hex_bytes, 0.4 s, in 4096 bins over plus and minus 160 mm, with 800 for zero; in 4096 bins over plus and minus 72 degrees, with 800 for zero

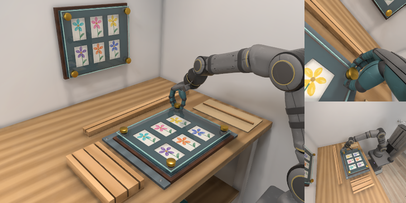R 111 463 881, 1 100 0, -62 1 78, 27, tips 12 19 104, 20 59 105, 5 58 104. Base. Camera 511, 1 45 89, 100 -2 0

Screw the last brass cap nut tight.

80A80A7FB8027FC35AA8880080080080080080080D81480E800800800
